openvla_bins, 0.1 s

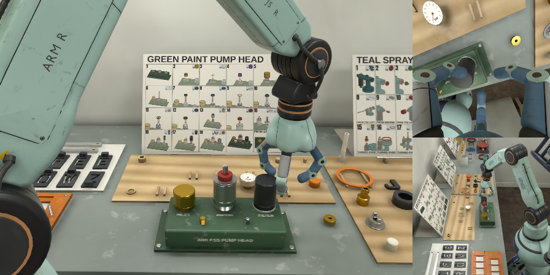R 158 91 687, 1 89 46, 62 36 -70, 51, tips 0 -36 133, 28 16 133, -28 16 133. Base. Camera 501, 0 -89 -45

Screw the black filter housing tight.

128 126 127 128 128 128 94 128 128 129 129 128 129 127 128 129 128 128 128
